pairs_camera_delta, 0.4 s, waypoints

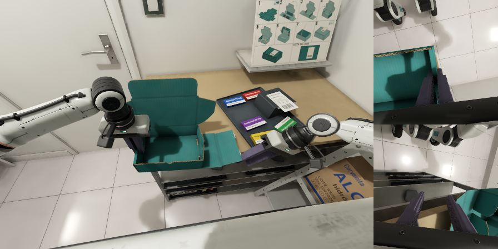R 223 140 545, -56 54 63, -83 -30 -48, 55. L -174 94 516, -1 62 78, -100 5 -5, 9. Base. Head -8 52. Camera 1352, 0 -62 -79

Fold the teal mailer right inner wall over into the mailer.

R: position x=-32 y=-30 z=-41 rotation rx=-0.4 ry=-3.4 rz=+2.8 grip=+1 | L: position x=+2 y=+4 z=+3 rotation rx=+0.3 ry=+0.4 rz=-0.3 grip=-9 | base forward=+0 left=+0 turn_left=+0.0 | head pan=-0.2 tilt=-0.1
